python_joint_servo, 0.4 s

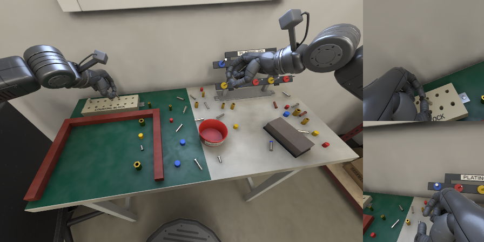R joints 94 49 -67 104 87 -56 59, 552 -84 148, -11 65 -76, 99 17 0, 5, tips 18 32 106, 18 61 108, 6 44 74, -10 40 66, -21 39 60. L joints 131 69 -119 113 67 -58 77, 549 315 71, 14 -23 -96, -94 -35 -6, 0, tips 18 -35 106, 19 -54 108, 7 -45 63, -10 -42 56, -22 -42 51. Torso joints 180. Base. Camera 160 10 407, 64 9 -76, 12 -99 -2
right.servo_j([1.639, 0.854, -1.163, 1.812, 1.523, -0.985, 1.033])
right.gripper.move(0.005)
right.move_thumb(0.018, 0.032, 0.106)
right.move_index(0.018, 0.061, 0.108)
right.move_middle(0.006, 0.044, 0.074)
right.move_ring(-0.010, 0.040, 0.066)
right.move_little(-0.021, 0.039, 0.060)
left.servo_j([2.292, 1.203, -2.071, 1.981, 1.168, -1.012, 1.352])
left.gripper.move(0.000)
left.move_thumb(0.018, -0.035, 0.106)
left.move_index(0.019, -0.054, 0.108)
left.move_middle(0.007, -0.045, 0.063)
left.move_ring(-0.010, -0.042, 0.056)
left.move_little(-0.022, -0.042, 0.051)
torso.move(0.180)
base.move(0.000, 0.000, 0.000)

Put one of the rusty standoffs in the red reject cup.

right.servo_j([1.639, 0.984, -1.119, 1.635, 1.701, -1.200, 0.420])
right.move_index(0.018, 0.060, 0.107)
right.move_little(-0.021, 0.039, 0.059)
left.servo_j([2.306, 1.206, -2.138, 1.882, 1.066, -1.177, 1.262])
left.move_thumb(0.018, -0.041, 0.104)
left.move_index(0.020, -0.049, 0.105)
left.move_ring(-0.010, -0.043, 0.056)
left.move_little(-0.021, -0.041, 0.051)
torso.move(0.178)
